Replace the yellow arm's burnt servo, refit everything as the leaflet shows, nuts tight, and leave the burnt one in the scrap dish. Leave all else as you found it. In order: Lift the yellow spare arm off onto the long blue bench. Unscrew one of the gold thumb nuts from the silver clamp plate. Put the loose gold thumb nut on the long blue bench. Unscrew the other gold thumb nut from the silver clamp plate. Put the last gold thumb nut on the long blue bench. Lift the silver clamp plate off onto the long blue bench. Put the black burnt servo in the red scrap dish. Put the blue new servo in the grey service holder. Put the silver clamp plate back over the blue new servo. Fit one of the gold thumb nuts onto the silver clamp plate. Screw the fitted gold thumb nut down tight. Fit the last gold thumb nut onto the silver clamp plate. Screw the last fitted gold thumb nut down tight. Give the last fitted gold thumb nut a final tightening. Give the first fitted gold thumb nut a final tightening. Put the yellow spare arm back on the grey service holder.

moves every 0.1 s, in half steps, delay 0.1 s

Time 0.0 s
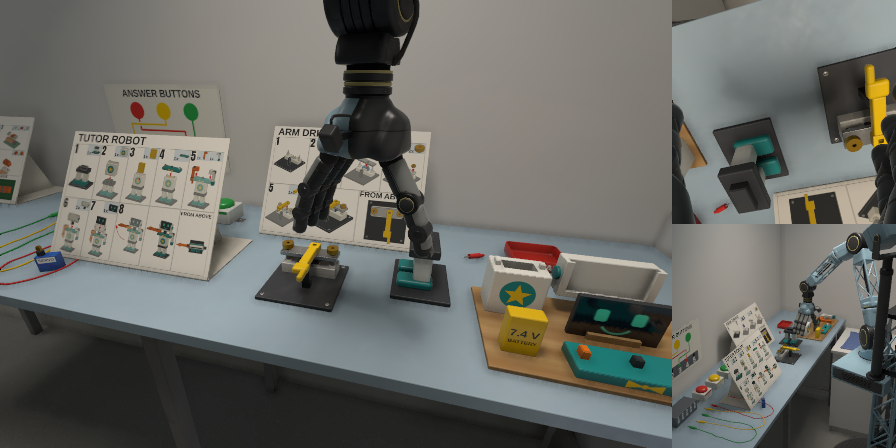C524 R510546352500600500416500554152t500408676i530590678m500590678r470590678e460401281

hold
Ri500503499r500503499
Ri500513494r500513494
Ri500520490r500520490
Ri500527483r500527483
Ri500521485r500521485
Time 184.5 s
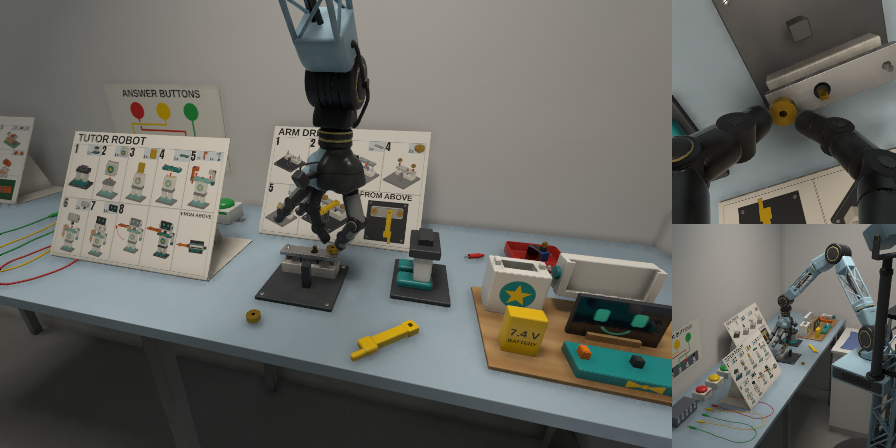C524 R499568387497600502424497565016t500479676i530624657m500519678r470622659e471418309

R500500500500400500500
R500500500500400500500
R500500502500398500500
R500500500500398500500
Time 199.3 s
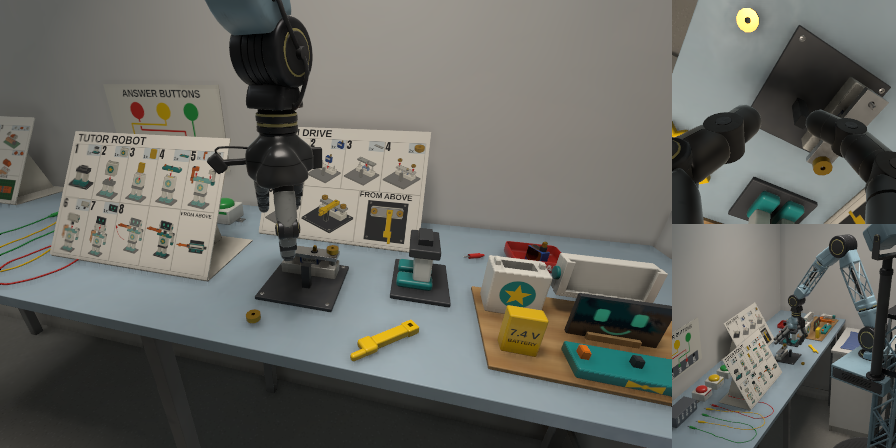C524 R479559368500600502468498595035t500470676i530625657m500528678r470623659e443400303

R482500483500398500500
R480500481500398500500e518496474
R482500481500398500500e517498476
R482500483500398500500
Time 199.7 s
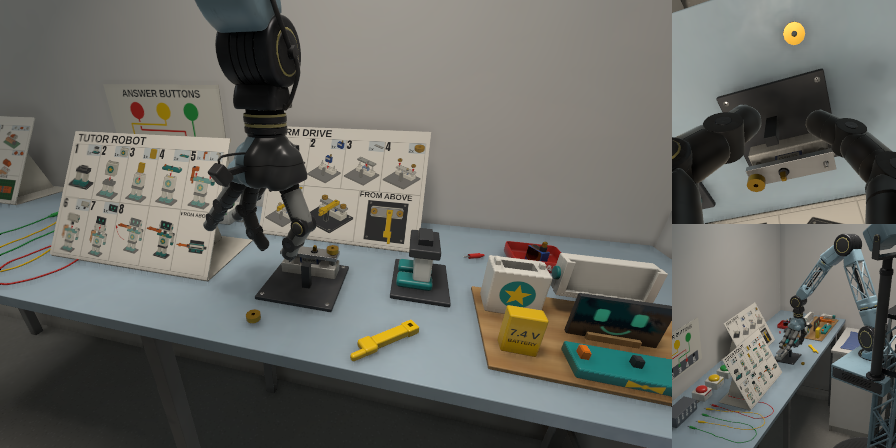C524 R475559364499600501412499547035t500470676i530625657m500528678r470623659e448399297

R482500481500398500500
R482500481500398500500
R480502481498398500500
R482502481498398500500
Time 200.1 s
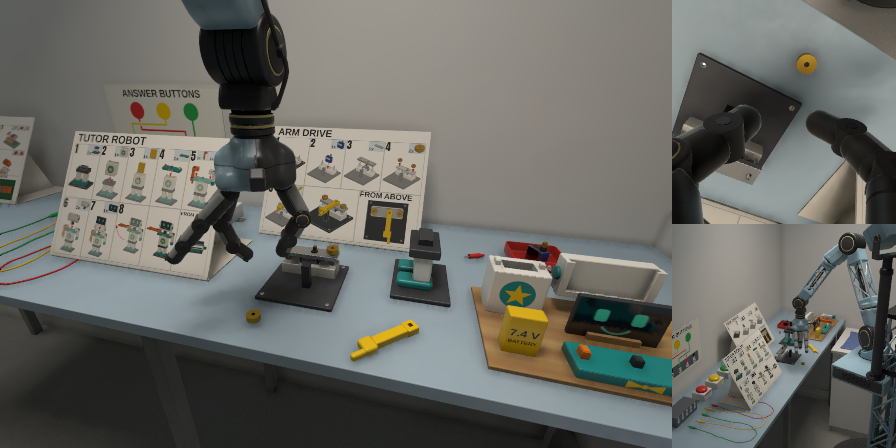C524 R471559360499600500404499472035t500470676i530625657m500528678r470623659e452399291

R482506481500400500500
R482514481500400500500
R484534486500414500500
R489564490500444502500
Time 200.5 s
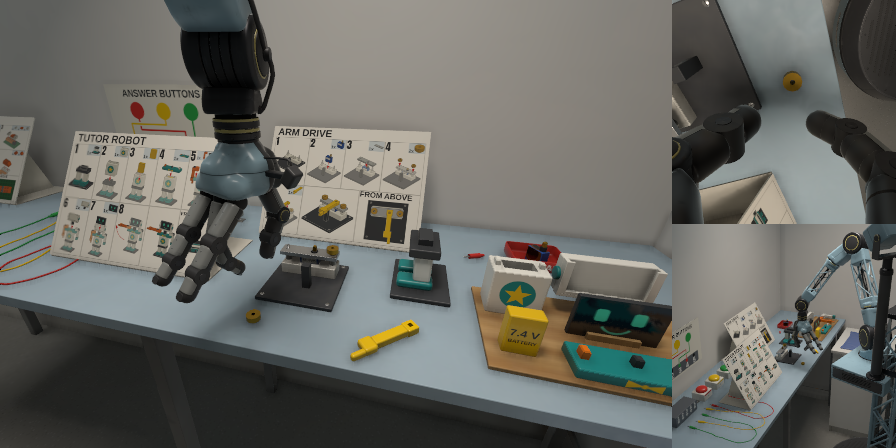C524 R467561356500600499450499414035t500470676i530625657m500528678r470623659e458400286

R494574497500474502500
R498562500500492500500
R498538500
hold
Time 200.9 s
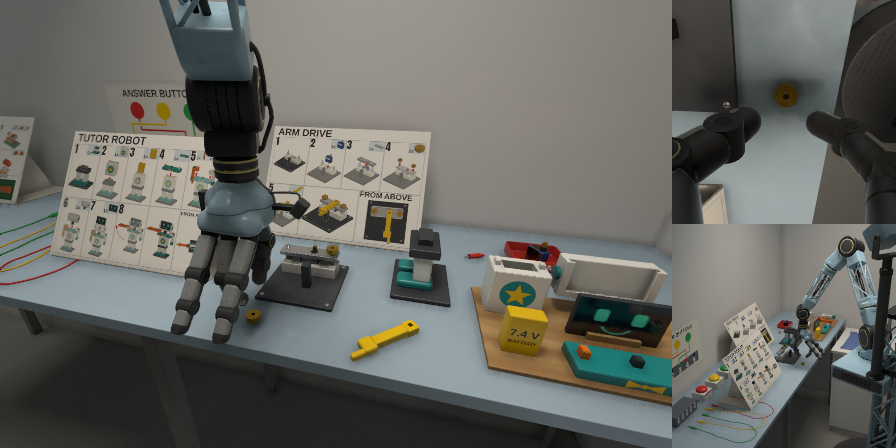C524 R466574355499600499475499403035t500470676i530625657m500528678r470623659e467408293

hold
hold
hold
R498516498
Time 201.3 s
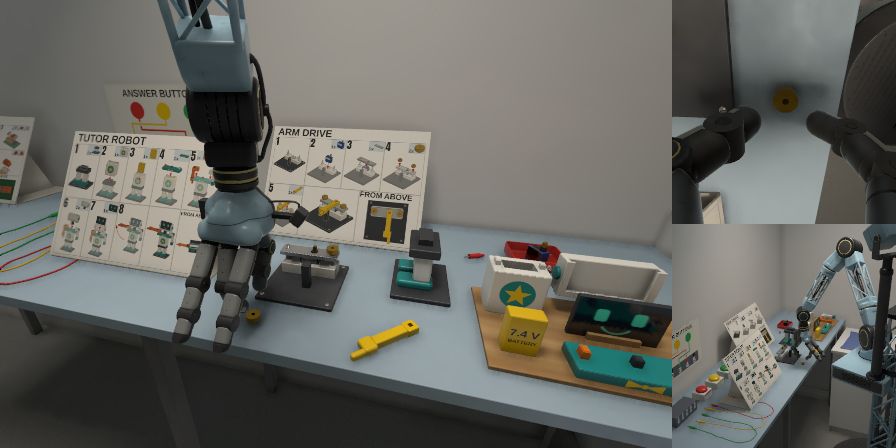C524 R466576355500600499475499403035t500470676i530625657m500528678r470623659e467409294

R499530496
R498538498
R500534498
R500528498
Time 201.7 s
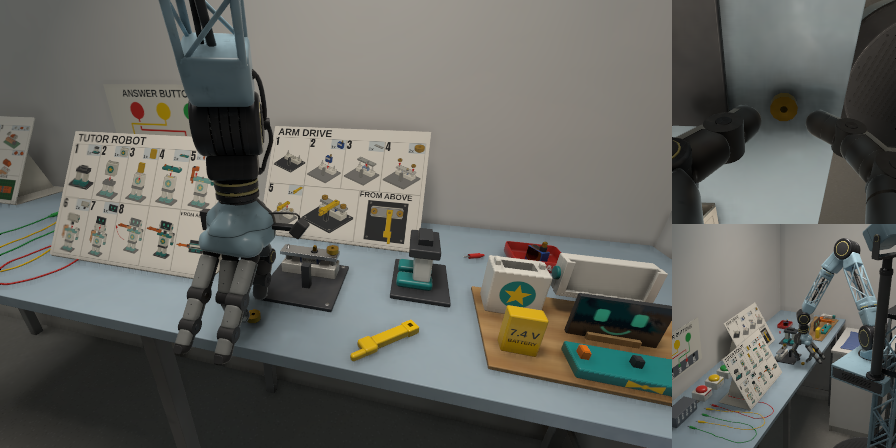C524 R466580354499600499474499403035t500470676i530625657m500528678r470623659e469411298

R498522500
R500512500
R500504500
hold
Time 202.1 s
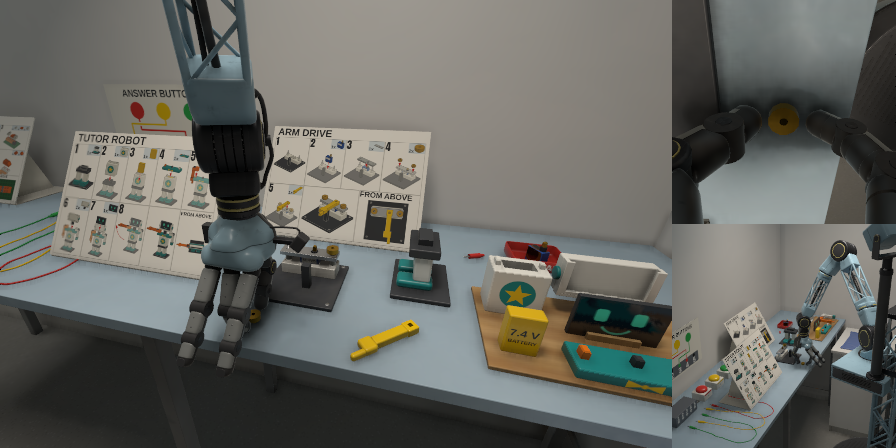C524 R465586354500600499474499403035t500470675i530625657m500528678r470623659e470414302

hold
Rt500502500m500497500r500502498
Rt500506500m500494500
Rt500509500m500490500
Rt500502500m500497499r500502498
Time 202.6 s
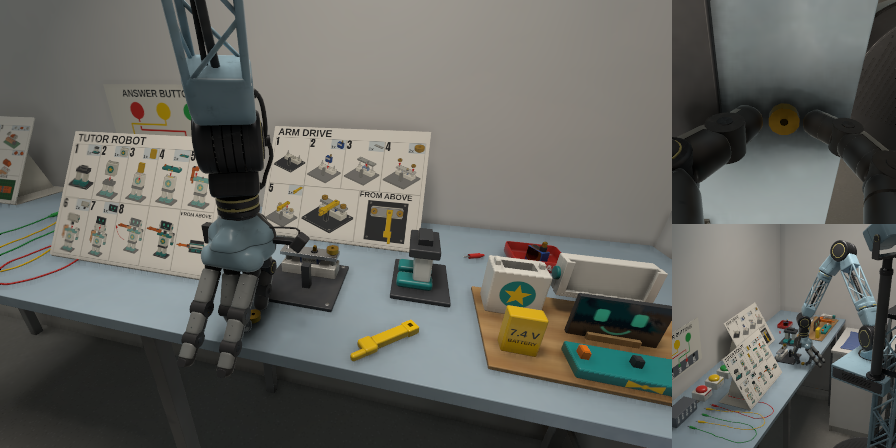C524 R465586354500600499474499403029t500472675i530625657m500524678r470622659e470414302

Rt500506498i500496504m500491497r500499500
Rt500510497i500493506m500486495r500496504
Rt500511497i500493506m500485495r500493505
R500502500i500492506m500488496r500493505
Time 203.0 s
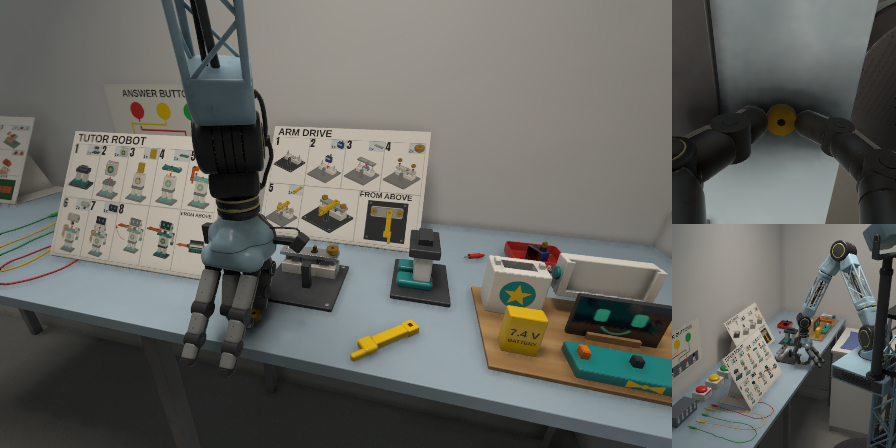C524 R466586354500600499474499403019t500475675i530620661m500518677r470618663e470414302

Ri500492506m500488496r500492506
R500500498i500492506r500492505
R500490498i500492505m500487495r500493505
R500478500i500492505r500496502
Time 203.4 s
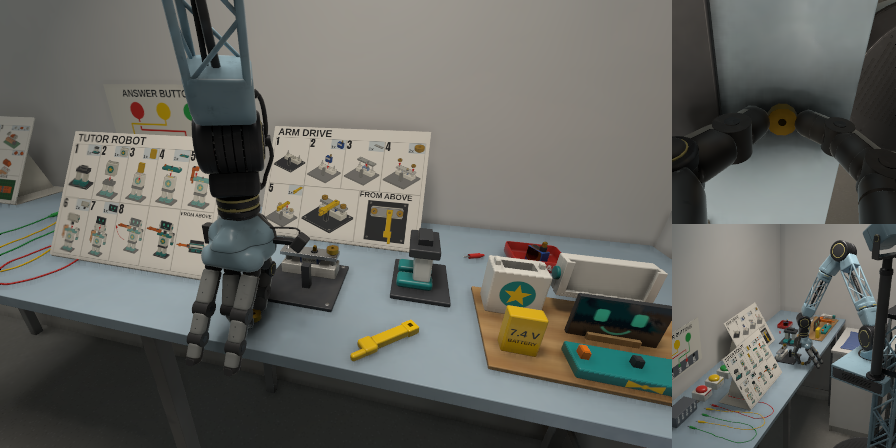C524 R466586354500600499474499403019t500476675i530611668m500519677r470607670e470414302

R500466500i500493504r500497502
R500462498i500493504r500499500
R500476500r500497501
hold
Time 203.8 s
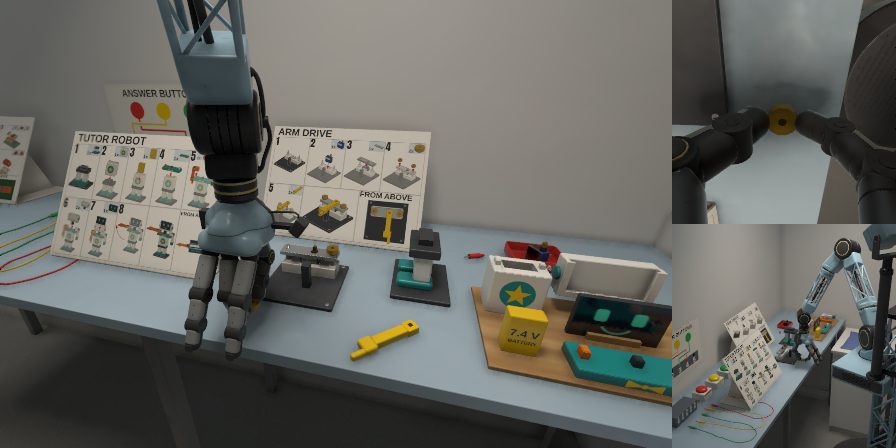C524 R466579354500600499474499403019t500476675i530602673m500519677r470604672e468410297

R500500502i500497501r500495502
Rr500495503
Ri500497501r500494503
Ri500496501
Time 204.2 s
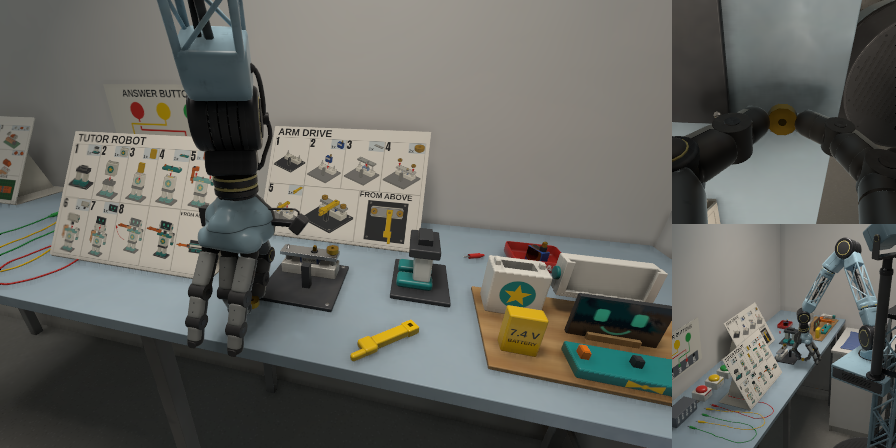C524 R466579354500600499474499403019t500476675i530598675m500519677r470599675e468410296

R500488500
R500468500
R501444504
R504422515
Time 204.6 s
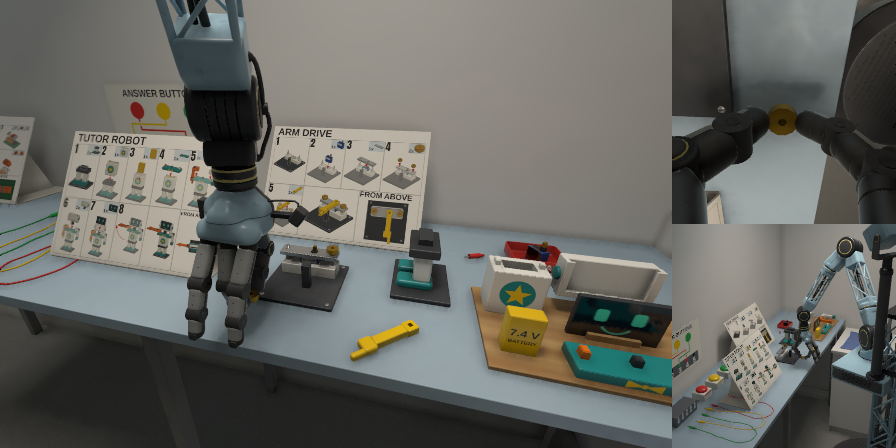C524 R466574354500600499474499403019t500476675i530594676m500519677r470595676e467408294

R511424540
R520444573498498502500e523512493
R527470600498496502500e545536526
R530488609e546546551
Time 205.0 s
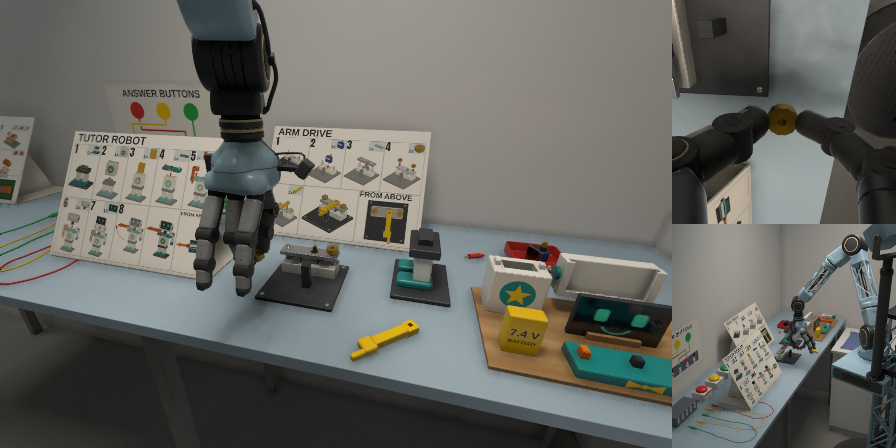C524 R468560365500600498475498403019t500477675i530594676m500519677r470595676e465405288

R526498608498498500500
R526504606498498500500
R525518588
R515534556500498498500
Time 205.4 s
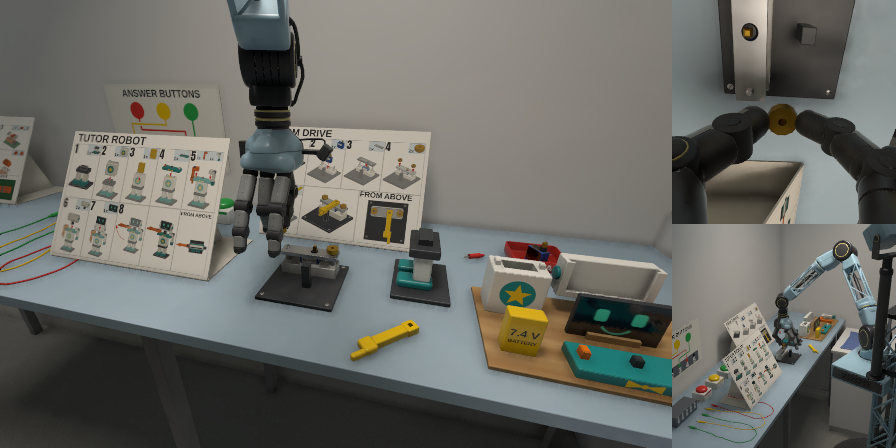C524 R475560388499600496477496403019t500477675i530594676m500519677r470595676e474416300

R504542527
R501540508
R500526500
R500510498
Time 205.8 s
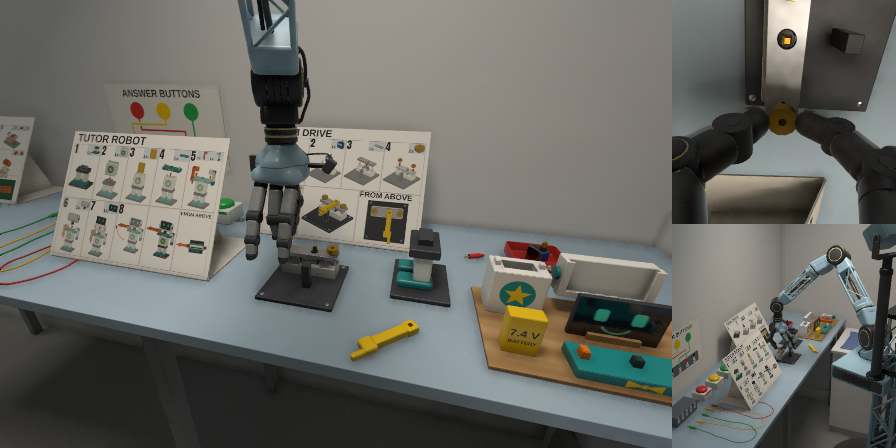C524 R476568393500600496478496403019t500477675i530594676m500519677r470595676e478423308

R500502500
hold
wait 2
R500502500
R500504500
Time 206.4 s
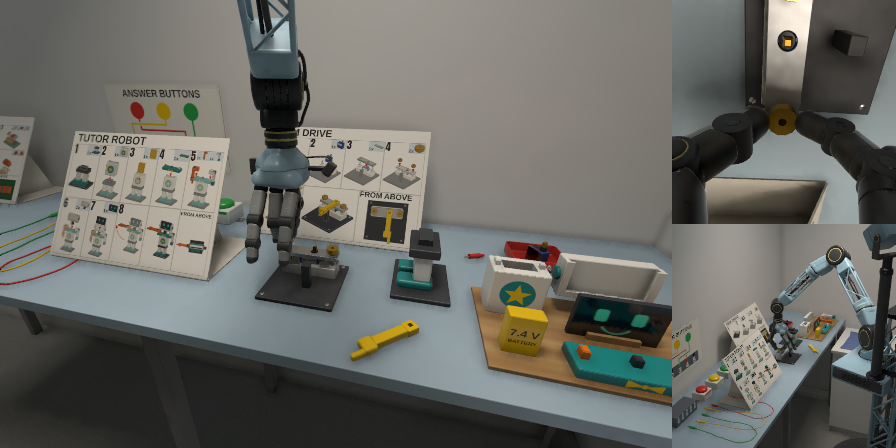C524 R476569393500600496478497403019t500477675i530594676m500519677r470595676e478424309

R500506500
R500506500
R500508500
R500506500
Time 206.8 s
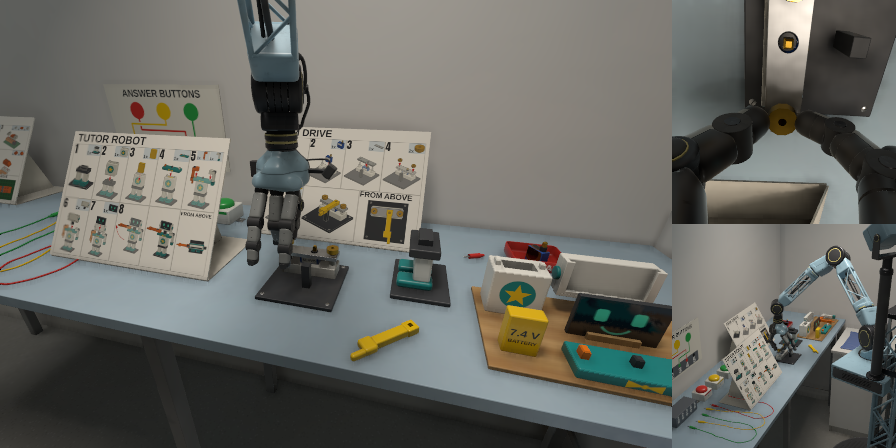C524 R476570393500600496478496403019t500477675i530594676m500519677r470595676e478424309

R498506500500506500500
R500502500500542500500
R500502500500578500500
R500502500500598500500
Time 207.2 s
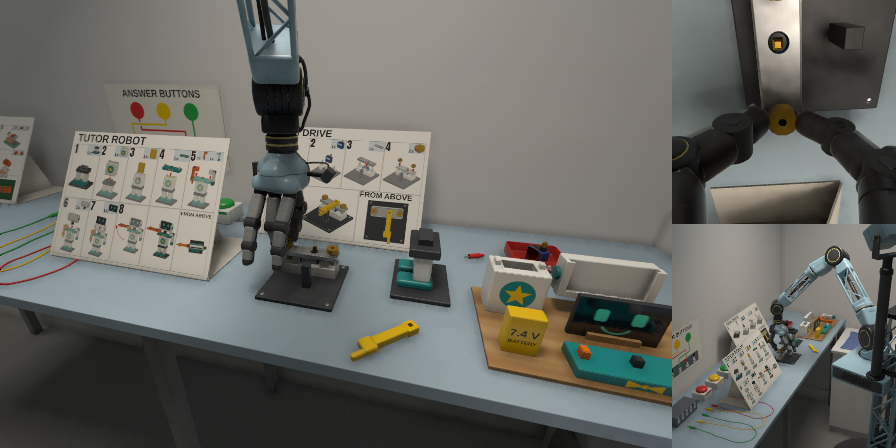C524 R476571393499600496458496409019t500477675i530594676m500519677r470595676e477424310

R500500498500602500500
R500500500500574500500
R500500500500532500500
hold
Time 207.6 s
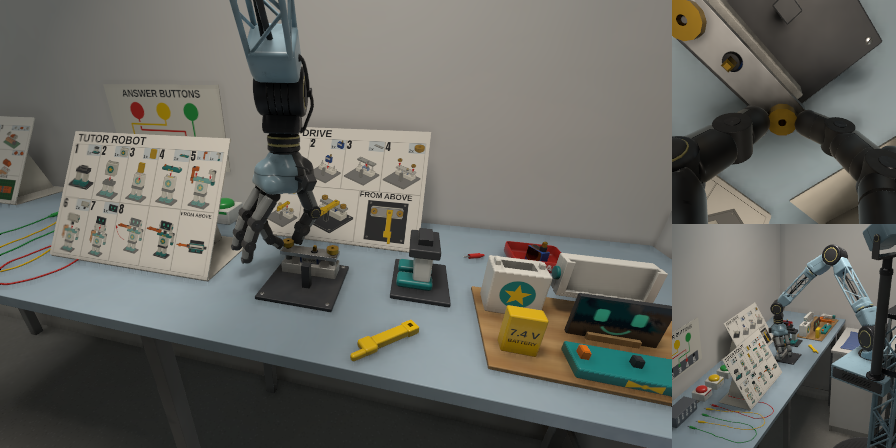C524 R476571394497600498414497449019t500477675i530594676m500519677r470595676e470420314

hold
Rt500505499m500491497
Rt500501500m500498500
Rt500499500m500501500
hold
R500502498t500499500m500501500
Rm500501500
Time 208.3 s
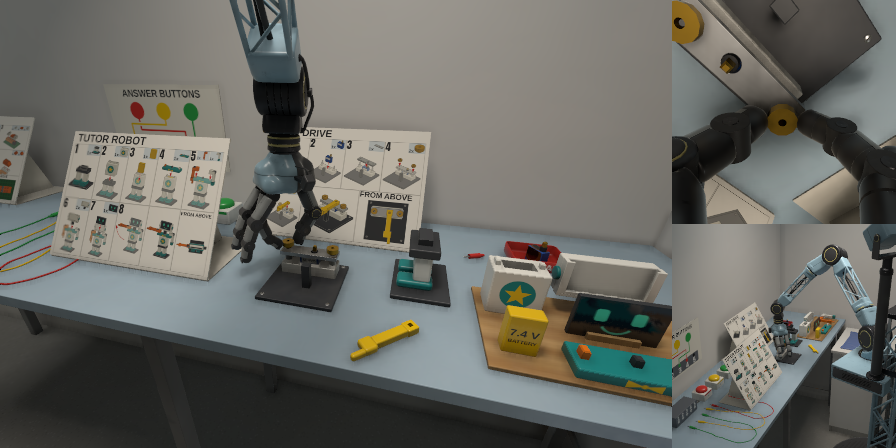C524 R476571393497600498414497449022t500475675i530594676m500520677r470595676e470420314

Ri500502499r500502499
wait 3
R500494500t500499500
R502476500t500499499
R502464500502492500500
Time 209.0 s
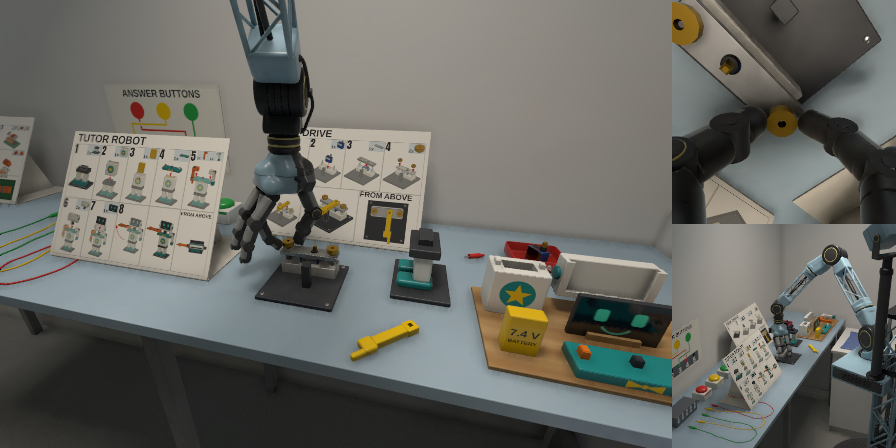C524 R476571393497600498414497449023t500474675i530596675m500521677r470597676e470420313

R502474500502464502500i500510495m500502500r500509495
R500492500500436500500t500500501i500519490r500517490
R502502502500426500500i500517490m500502500r500516490
R498502500500434500500i500514490m500502501r500516489
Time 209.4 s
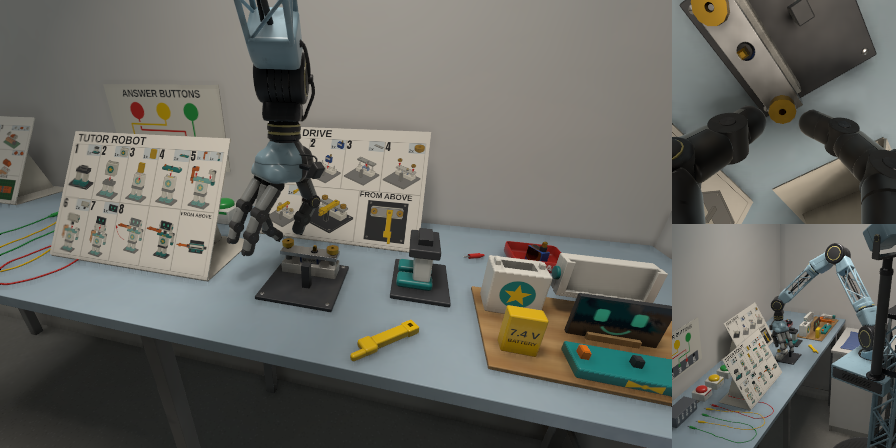C524 R477566393498600498429497430026t500474675i530605671m500523677r470605671e472419310

R500500500500462500500i500512491r500512491
Ri500508494r500509493
Ri500505496
Ri500502498r500502498
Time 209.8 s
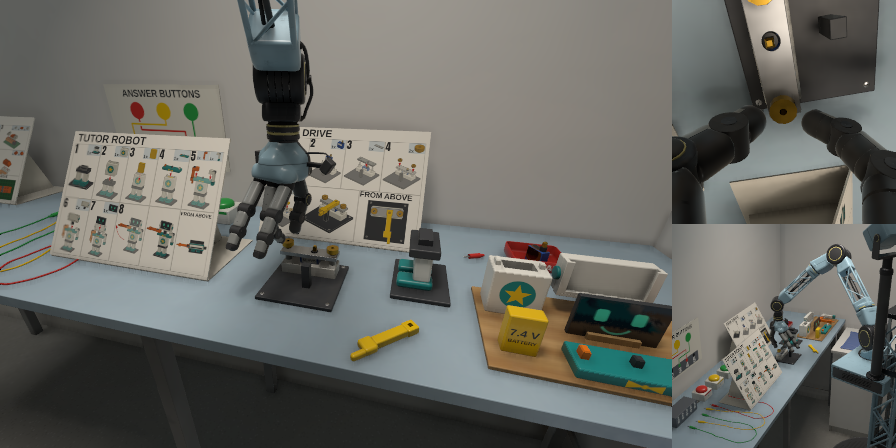C524 R476566394498600497454497411027t500474676i530622659m500524678r470622659e475421308

Rr500501499
Ri500501499m500499500
R500500500498500500500t500504500m500495500
R500502500498500502500t500505500m500494500
R500504500498500502500t500505500m500494500
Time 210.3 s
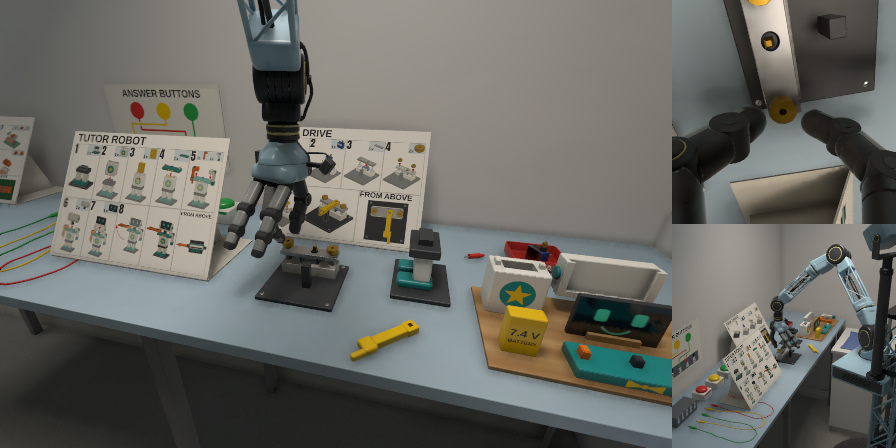C524 R476566393498600497454497411027t500474676i530624657m500524678r470625657e475421309

R500504500t500501500m500498499
R500512500t500508497i500497503m500487495r500497503
R500524500t500502500i500501500m500499500r500500499
R500522500500532500500t500503499i500499501m500496499r500499501
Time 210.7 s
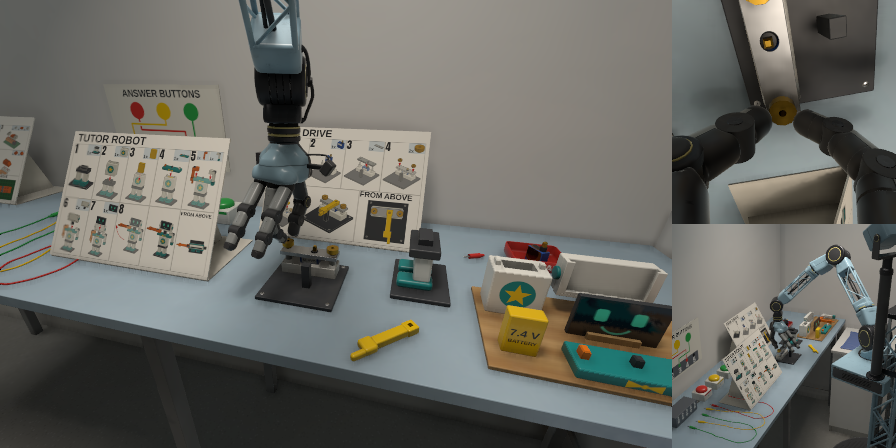C524 R476568393498600496454495411013t500479675i530624657m500515677r470624657e476423309

R500516500500574500500t500508497i500496503m500489497r500497503
R500516500500600500500t500513495i500492506m500482493r500494505
R502516500500606500500t500514495i500492506m500481493r500491507
R500512498500608500500i500495504m500488495r500492506
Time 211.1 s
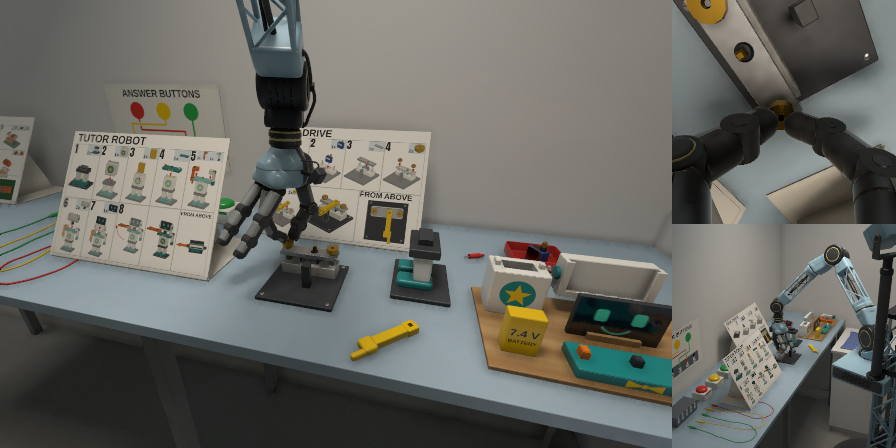C524 R476569394496600497420495440000t500485673i530616664m500506672r470620661e472421312

R497512496500608502500t500506499i500498502m500495499r500492506
R497512496500608502500t500502500i500499500m500501502r500492505
R496512497500608502500t500500501i500499501m500504503
R494512497498606502500t500498502i500498501m500507504r500498501
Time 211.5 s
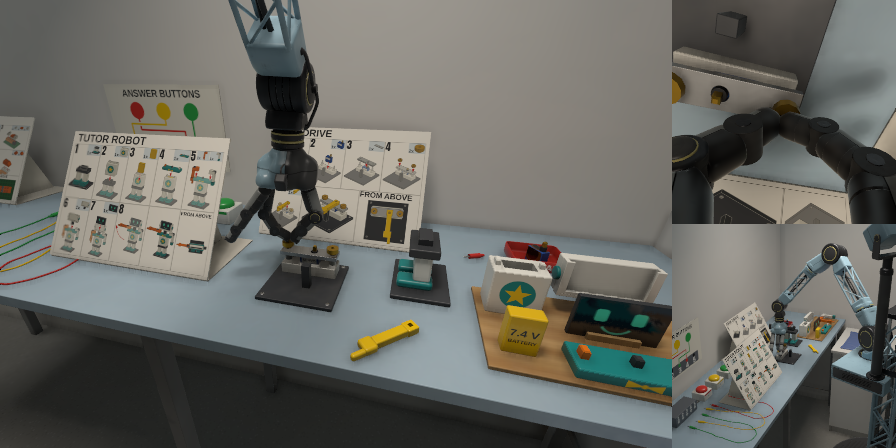C524 R477569393495600502401495515000t500486673i530608670m500505672r470609669e463416315

R494512499498604502500m500508504r500498501
R494512499500602502500t500497502i500502498m500509505r500500499
R494512499500602500500i500504497m500510505r500503498
R496514499500602500500i500505496m500510505r500507495
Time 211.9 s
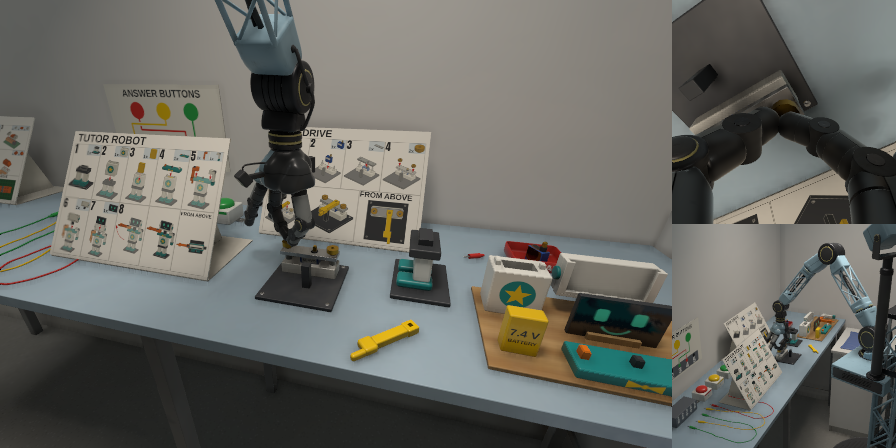C524 R477569393497600504432495574000t500485674i530607671m500505672r470606671e453413319

R496514501500602502500i500506496m500510505r500509494
R496514501500602502500t500497501i500506496r500508495
R496514501500602500500i500506496r500506496
R496514503500602500500i500504497m500511505r500504497e436508540
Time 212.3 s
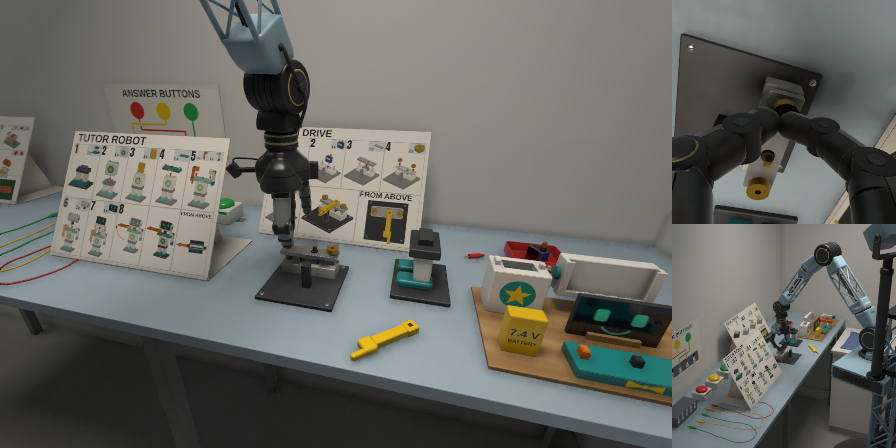C524 R477569393500600505510495599000t500484674i530615665m500505672r470615665e442411324

R496514503500602500500i500503497r500503497e438510540
R497514504500602500500i500503498e442514539
R497514504500604500500r500502498
R497514504500604500500
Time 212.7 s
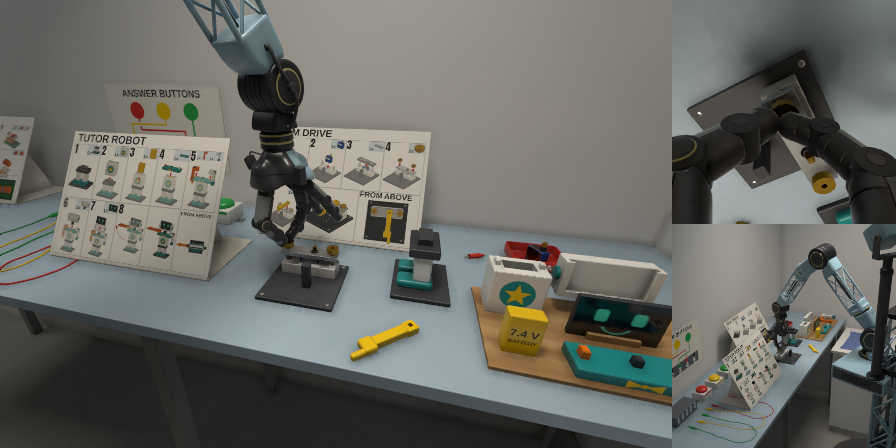C524 R476569393503600504575495565000t500484674i530619662m500505672r470619662e429412331

R499514504498602500500m500510505
R500514502498602500500i500501499r500499501
R500514502500602498500t500499501m500509505r500498502
R500514502500602498500i500499501m500508505r500496503
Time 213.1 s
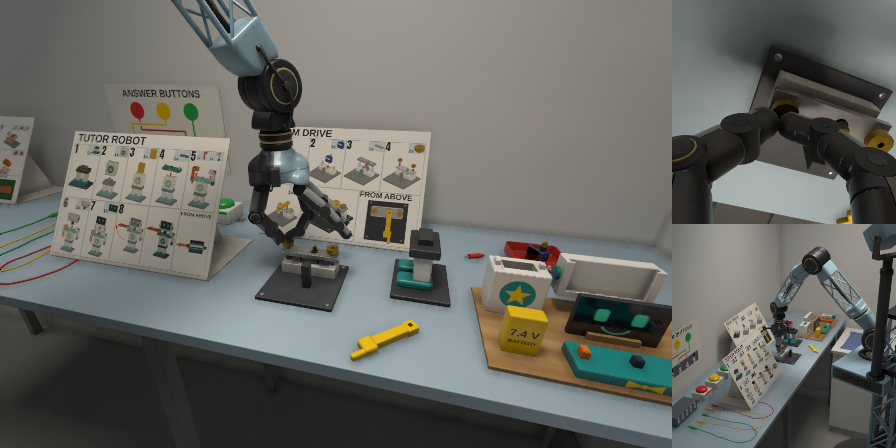C524 R476569393504600500600496495000t500484674i530620661m500505672r470620661e418415338

R500514502498602500500i500496503r500495504
R502514500498602500500i500497503
R502514500498602500500m500509505
R500514498498602500500t500498501i500499501m500510505r500500499
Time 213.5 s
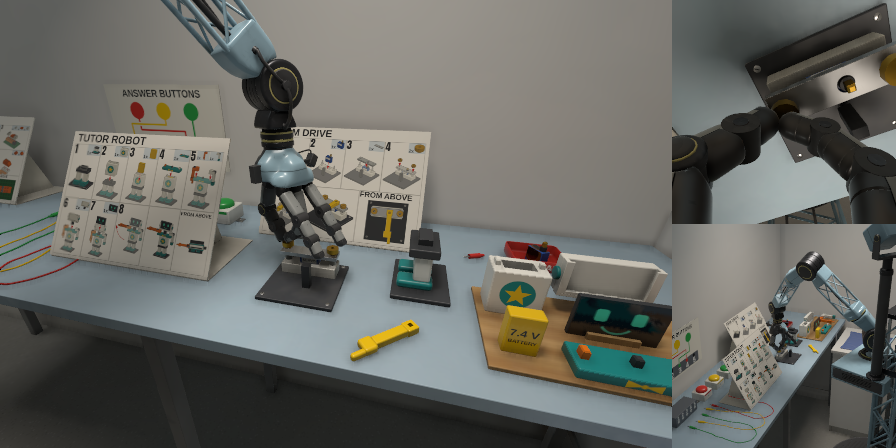C524 R476569394503600497570495428000t500484674i530618663m500505672r470615664e408420344

R500514498498602500500i500501499r500502499
R500514498500602500500i500502498r500503498
R501514496498602500500i500503497m500509505r500503498
R501514496498594500500i500501499r500503497e465540532
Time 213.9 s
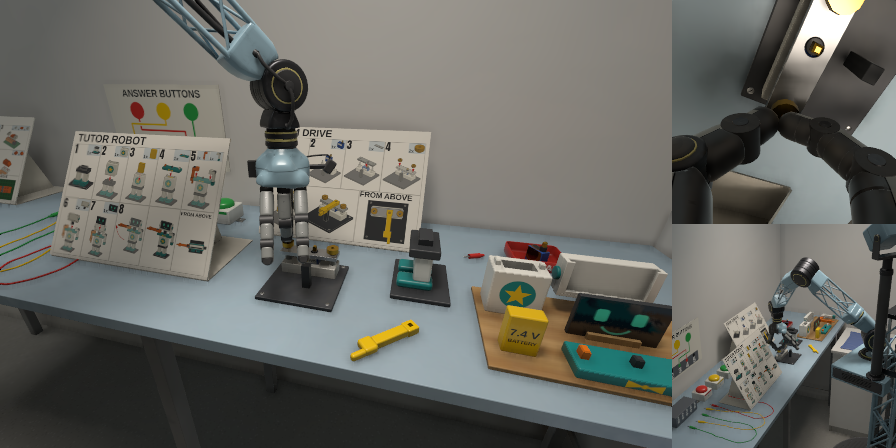C524 R476569394500600496502496400000t500484674i530618662m500505672r470618663e400426350

R498514498498558500500r500506495
hold
hold
R499512496
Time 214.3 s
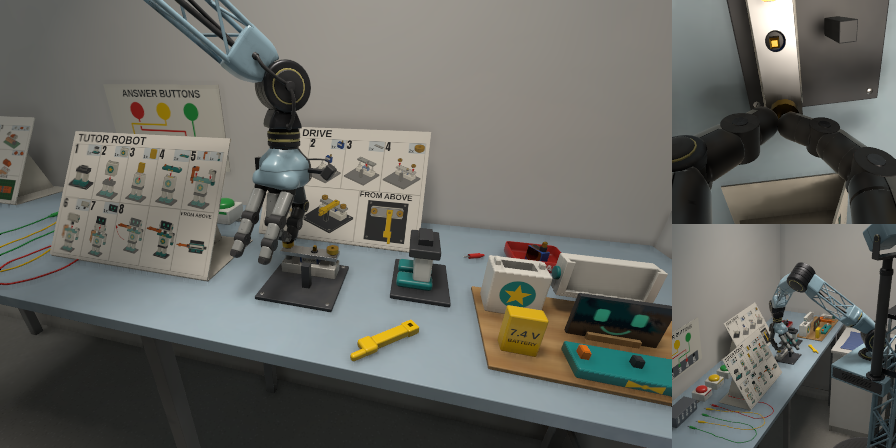C524 R477569394498600496459496409000t500483674i530620661m500505672r470618663e396431354

R499500496t500498501i500501500
R499488496498494502500t500497502i500503498m500512506r500503497
R498488498500460500500t500496501i500504496m500512504r500504496
R498494500500422500500t500497501i500504497
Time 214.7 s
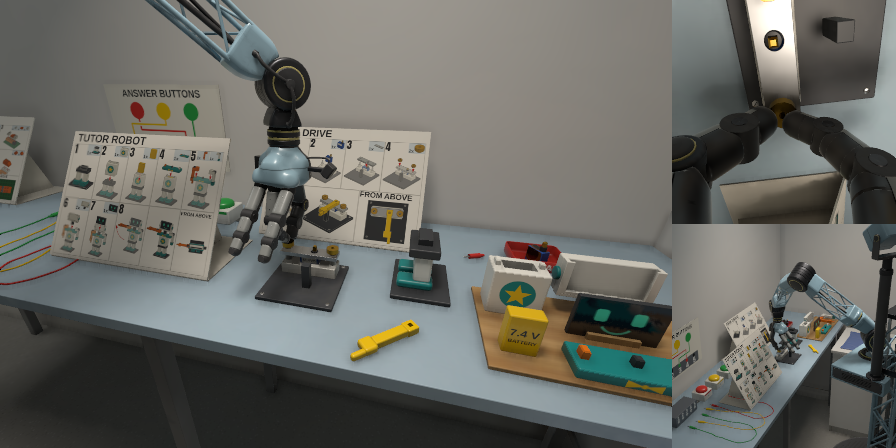C524 R476568393498600495461495408007t500482675i530621660m500512676r470621660e396430353

R498498500500402500500i500503497r500505496
R500500500500400500500i500503497
R500498500500400500500t500499500
R500498500500400500500r500501499
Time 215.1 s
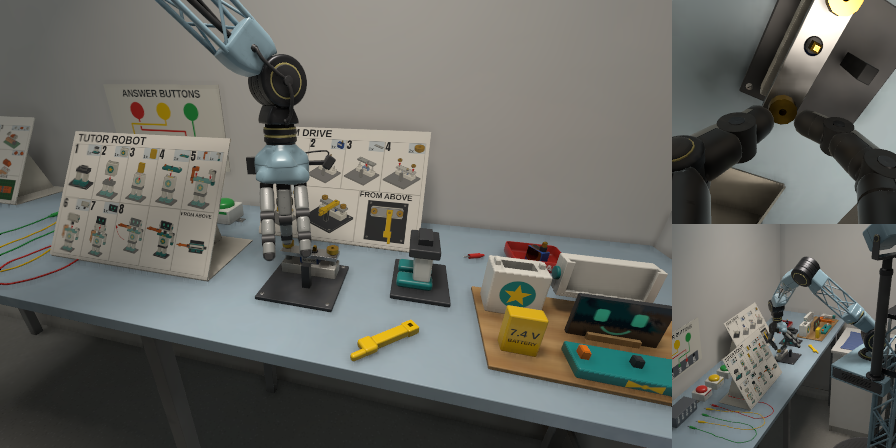C524 R476567393501600495525495403016t500479676i530624657m500518678r470624658e401424348

R500500500500400500500
R500500498502402500500
R500500498502402500500
R500498498500402500500
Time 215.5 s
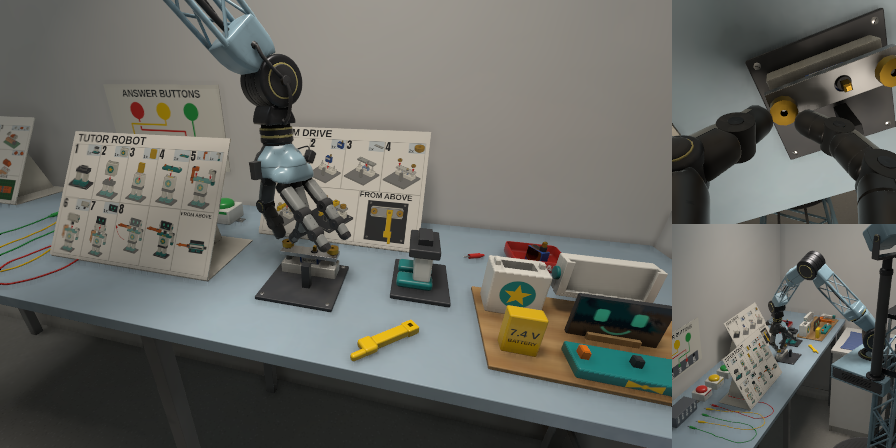C524 R476568393504600497584495446016t500479676i530625657m500519678r470625657e410418341

R498500500500400500500
R498500500500400500500
R502500498500402500500
R502498498500402502500e548486472
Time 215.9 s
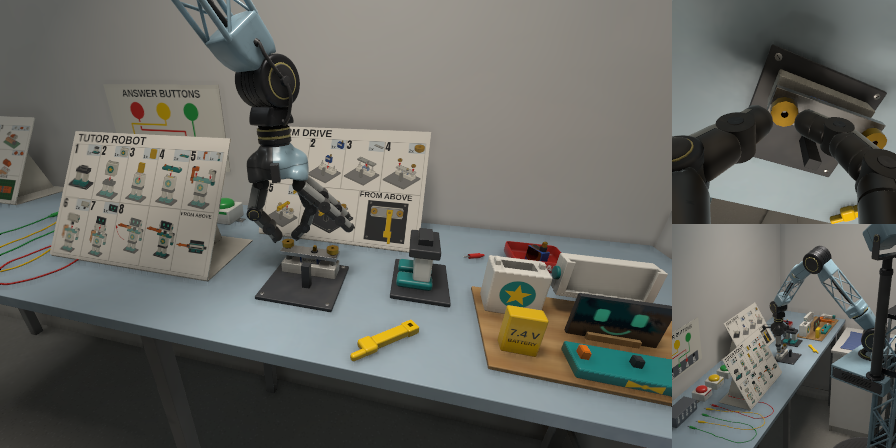C524 R476567393506600501598494517017t500479676i530625657m500519678r470625657e420413335

R500500498500402502500
R500500498502402500500
R502500500502400500500
R502498500500400500500
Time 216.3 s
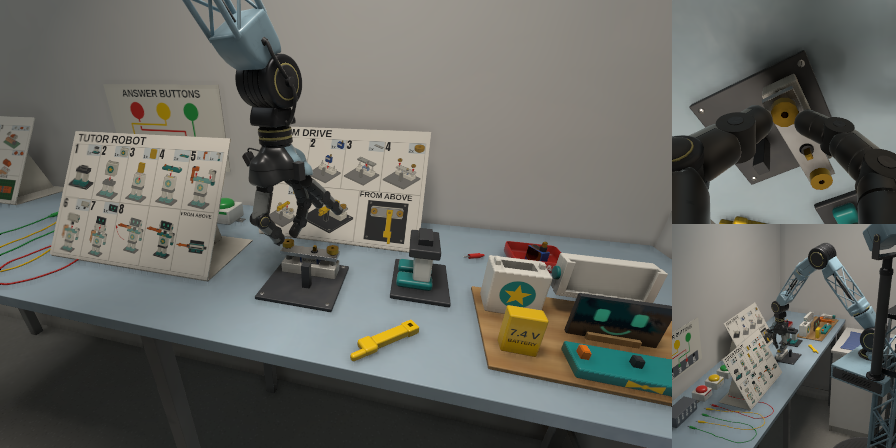C524 R476567393504600504561495579017t500479676i530625657m500519678r470625657e430411329

R502500498500402502500
R500500498500402502500
R502500498500402500500
R502500500500402500500
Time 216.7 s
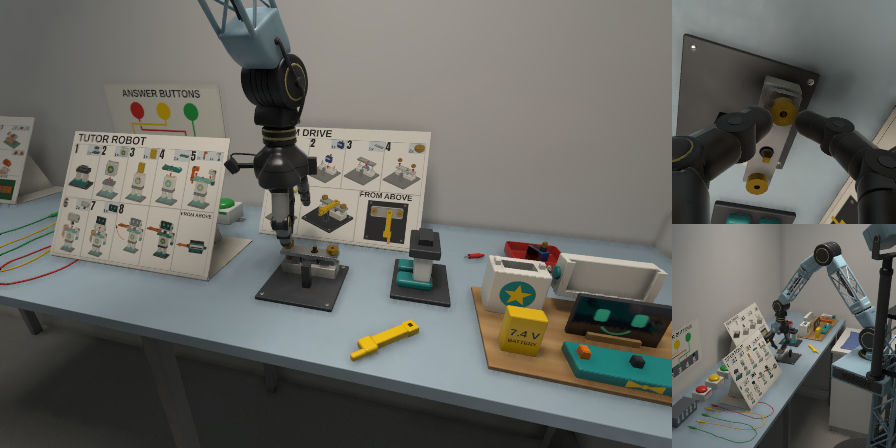C524 R476567393500600505491495599017t500479676i530625657m500519678r470625657e442410323

R502500500500400502500
R502500500500400502500
R500500500502400500500
R500502500500398500500
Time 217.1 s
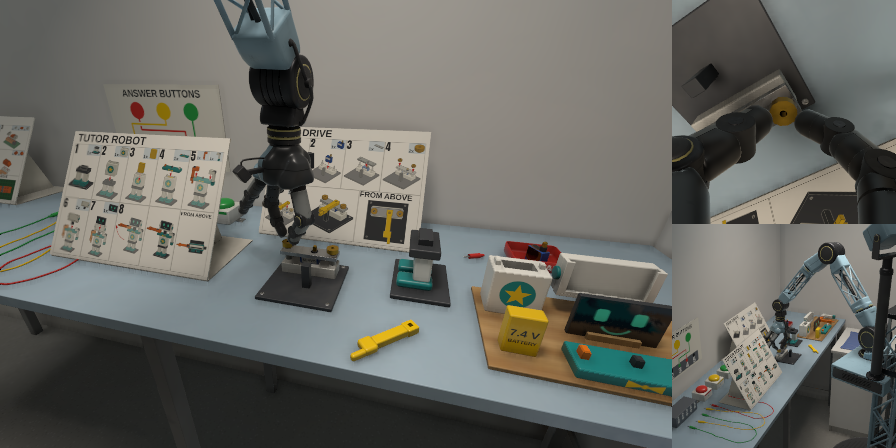C524 R476567393496600503426495567017t500479676i530625657m500519678r470625657e453412318

R502502500500396500500
R502500502500396500500
R500500500500398500500
R498500500500398500500e536518489
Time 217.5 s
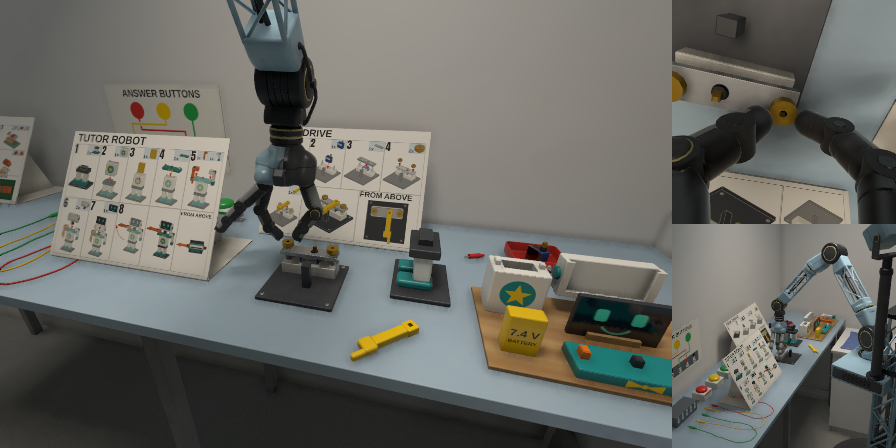C524 R476567393495600500400495505017t500479676i530625657m500519678r470625657e463416314

R500500500500396500500
R500500502500396500500
R502500502500416500500
R500500500500456500500
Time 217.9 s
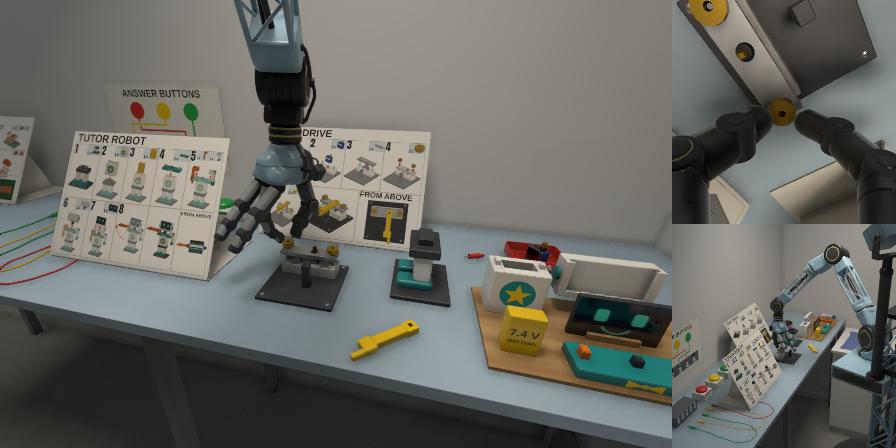C524 R476567393496600497425495434017t500479676i530625657m500519678r470625657e471420311

R498500500
hold
hold
R500514500
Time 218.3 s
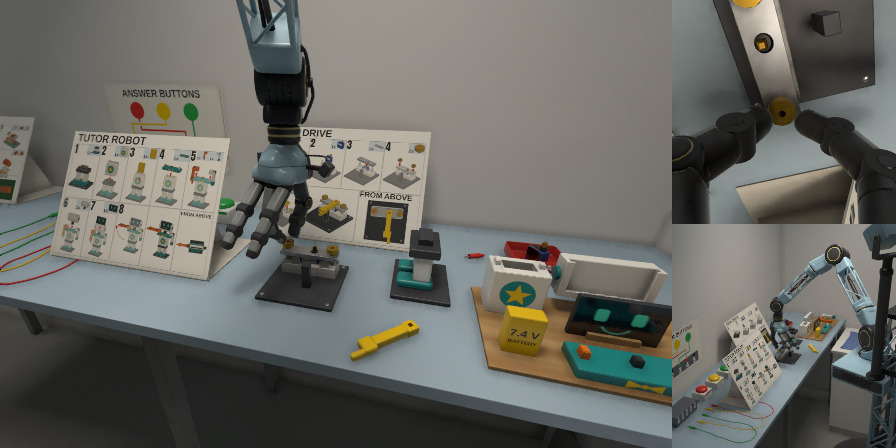C524 R476567393497600496448495415017t500479676i530625657m500519678r470625657e474421310

R500524500500508500500t500505499i500498502m500493498r500498502
R500520502500544502500t500501500i500500501m500500501r500499500
R500510500500582502500t500503499i500499501m500495498
R498510498498602500500t500503499i500498502m500493498r500498501
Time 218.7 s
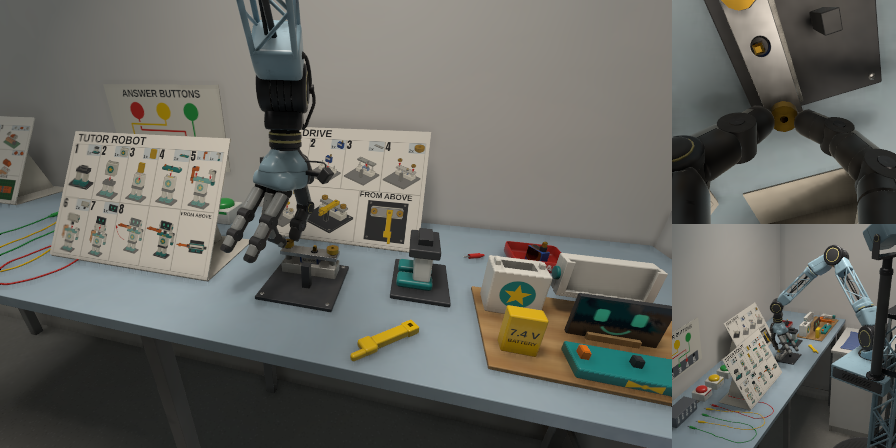C524 R476570394496600497437495423015t500480675i530624657m500519678r470624658e473422312

R498508498498606500500i500497503r500500499
R498508498500606500500i500498502r500501499
R498508498500606500500
R498508498500606502500
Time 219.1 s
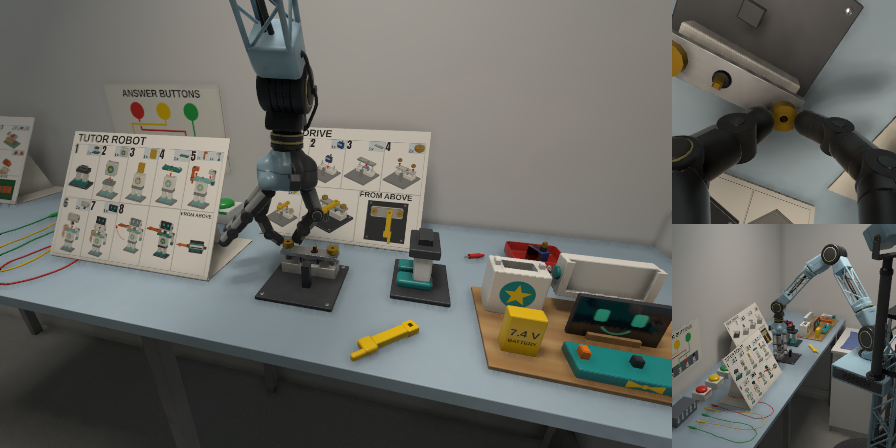C524 R477570393495600500401495488015t500480675i530621660m500518677r470617664e465417315

R498508498500606502500
R498508498500606500500
R498510500498606500500
R498510500498604500500
